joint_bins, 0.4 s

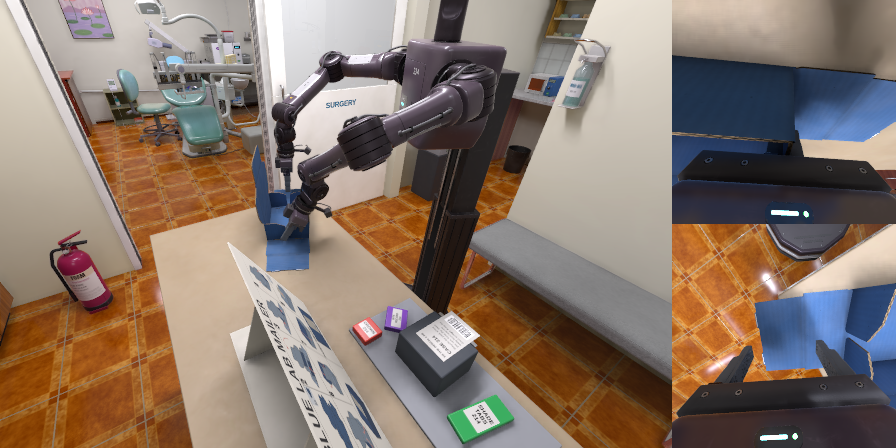R joints 87 38 -117 81 -59 4 134, 522 -231 48, 1 5 -100, 0 100 5, 90. L joints 77 26 -117 92 -41 -39 147, 534 92 19, 51 0 -86, 1 100 0, 2. Torso joints 853. Base. Camera 479 922 635, -12 -81 -57, -99 13 2

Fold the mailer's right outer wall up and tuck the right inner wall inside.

116 123 127 116 137 126 123 208 128 128 128 127 128 129 128 1 128 128 128 128
